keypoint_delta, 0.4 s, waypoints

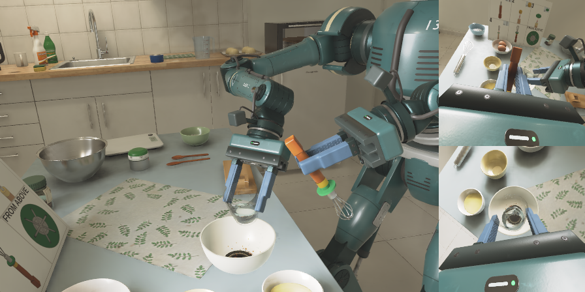R 29 332 608, -34 80 -49, -83 -1 56, 57. L 121 219 514, -92 39 -5, -6 0 100, 16. Base. Camera 450, -2 34 94, 100 5 0

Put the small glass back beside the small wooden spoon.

R485492471519525543535527531 L500500500502500484500500516 B500500500
